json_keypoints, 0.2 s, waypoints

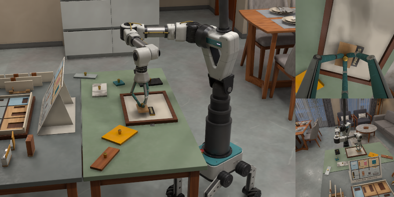R 527 -105 47, 0 0 -100, -72 69 0, 9, tips 0 -10 198, 10 7 198, -10 6 198. Base. Camera 1817 1578 1121, -56 -71 -44, -78 62 -1
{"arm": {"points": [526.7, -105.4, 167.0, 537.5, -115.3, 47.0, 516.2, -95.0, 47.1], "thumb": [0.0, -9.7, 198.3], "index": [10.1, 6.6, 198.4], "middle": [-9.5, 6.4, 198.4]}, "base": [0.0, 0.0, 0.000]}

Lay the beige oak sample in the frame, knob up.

{"arm": {"points": [526.1, -103.7, 167.5, 533.4, -110.5, 47.5, 518.9, -96.6, 47.5], "thumb": [0.0, -2.6, 196.2], "index": [-2.8, 0.4, 193.4], "middle": [2.4, 1.2, 193.5]}, "base": [0.1, 0.0, 0.000]}
